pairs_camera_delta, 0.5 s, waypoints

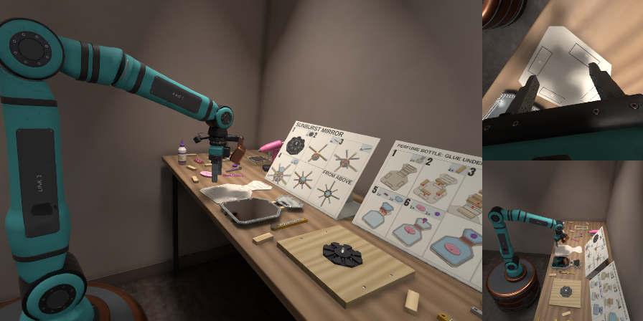R -93 57 1033, -6 96 27, 10 -26 96, 79. Base. Camera 408, 6 -96 -27

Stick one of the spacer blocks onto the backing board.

position x=-5 y=+41 z=-31 rotation rx=+2.3 ry=-39.3 rz=-10.9 | base forward=+0 left=+0 turn_left=+0.0
